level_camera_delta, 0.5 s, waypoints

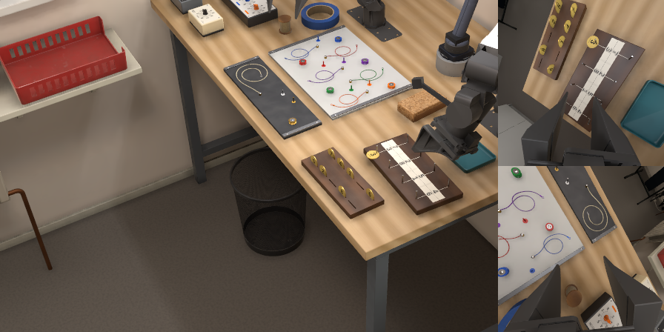R -4 1218 1982, -31 84 -45, -92 -38 -8, 75. L 286 1226 1400, -45 89 1, 70 35 63, 44. Camera 1334, -5 67 74, 100 8 0

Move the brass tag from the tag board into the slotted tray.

L480503529467576481501
